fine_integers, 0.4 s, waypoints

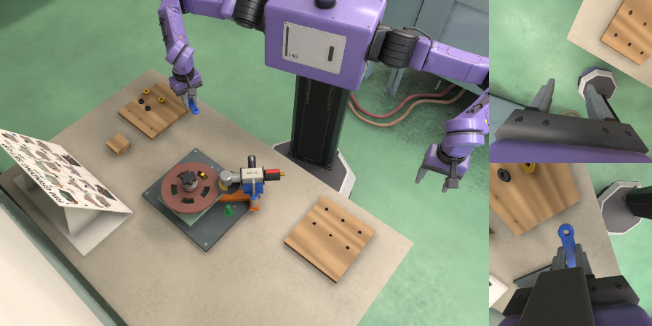R 352 -347 946, 0 -1 -100, -84 54 0, 21. L 401 450 1022, 0 0 -100, 1 -100 0, 59. Base. Camera 1121 276 1965, -50 -28 -82, -43 90 -4
35161,-34693,94648,14954,-27516,142,2104,40072,45013,102185,-31407,-154,26,5920,0,0,0

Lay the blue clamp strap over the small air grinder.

42597,-21192,99606,11910,-29097,-11,0,40067,45072,102154,-31425,-156,29,5920,-2,5,1
